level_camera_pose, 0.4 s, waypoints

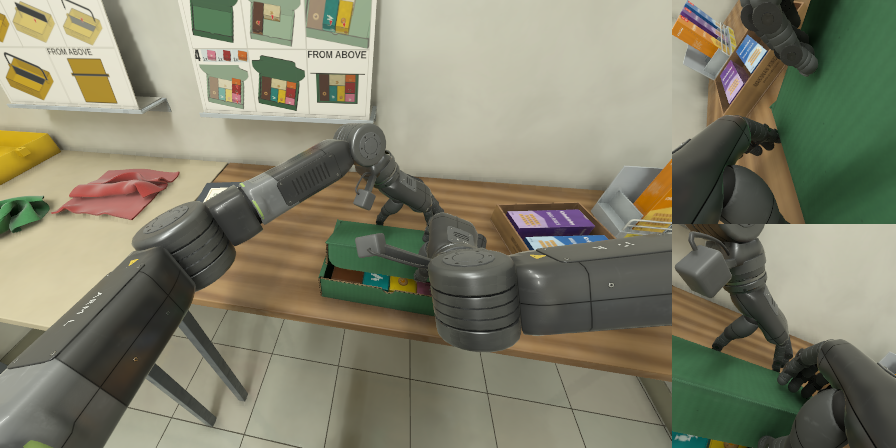R 137 361 313, -3 92 39, 41 -35 84, 54, tips 14 10 125, 21 79 125, 4 80 125, -13 80 121, -27 82 110. L 137 421 446, 2 99 17, -99 0 15, 96, tips 15 8 123, 21 -106 124, 4 -106 125, -13 -107 122, -28 -105 102. Base. Head 11 34. Camera 475, -2 68 74, 100 3 0
R534590328497592539541465584054t500500500i500500500m500500500r500500500l500500500 L534605362502599517401500515096t500500500i500500500m500500500r500500500l500500500 B500500500 E500500

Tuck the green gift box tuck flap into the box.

R535590329497592540541465584038t502509499 Lt504499501
